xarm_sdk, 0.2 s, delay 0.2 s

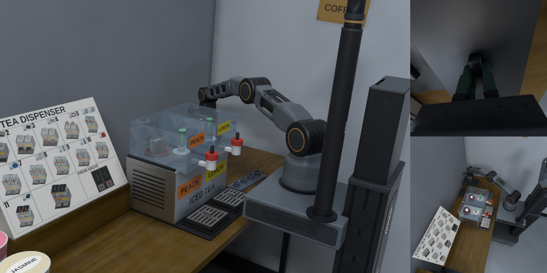R 620 -284 86, 0 0 -100, 0 -100 0, 16. Base. Camera -343 1323 733, 49 -81 -33, -84 -53 6
arm.set_servo_cartesian([619.7, -284.4, 86.4, -179.8, -0.1, 0.2])
arm.set_gripper_position(141)
base.move(0.0, 0.0, 0.0)

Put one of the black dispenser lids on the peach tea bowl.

arm.set_servo_cartesian([617.2, -278.7, 203.7, -179.8, -0.1, 0.2])
arm.set_gripper_position(3)
base.move(0.2, 0.0, 0.0)
